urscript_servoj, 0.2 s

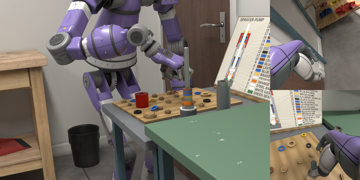R joints 53 47 -37 111 61 -59 22, 479 -119 861, -15 33 -93, 91 42 0, 22, tips 17 21 107, 17 72 108, 6 44 74, -10 41 66. L joints 17 30 -59 47 -91 -26 151, 197 277 435, 0 0 -100, -100 1 0, 34, tips 15 -22 124, 21 -72 125, 4 -71 126, -12 -72 122. Torso joints 430. Base. Camera 1365 -990 1121, -78 59 -22, 62 78 -7
servoj([0.9199, 0.8163, -0.6444, 1.9289, 1.0647, -1.0360, 0.3781]) # right
rq_move(197) # right
set_thumb([0.017, 0.021, 0.107]) # right
set_index([0.017, 0.072, 0.108]) # right
set_middle([0.006, 0.044, 0.074]) # right
set_ring([-0.010, 0.041, 0.066]) # right
servoj([0.3024, 0.5233, -1.0359, 0.8266, -1.5871, -0.4512, 2.6399]) # left
rq_move(164) # left
set_thumb([0.015, -0.022, 0.124]) # left
set_index([0.021, -0.072, 0.125]) # left
set_middle([0.004, -0.071, 0.126]) # left
set_ring([-0.012, -0.072, 0.122]) # left
set_torso([0.430])
set_base([0.000, 0.000, 0.0000])

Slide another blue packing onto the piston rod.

servoj([0.9328, 0.7032, -0.7266, 1.9302, 0.9628, -1.0546, 0.3897]) # right
set_thumb([0.017, 0.021, 0.106]) # right
set_index([0.017, 0.073, 0.108]) # right
servoj([0.3027, 0.5233, -1.0367, 0.8263, -1.5885, -0.4518, 2.6421]) # left
set_thumb([0.015, -0.022, 0.125]) # left
set_index([0.021, -0.071, 0.125]) # left
set_middle([0.004, -0.072, 0.126]) # left
set_ring([-0.012, -0.073, 0.122]) # left
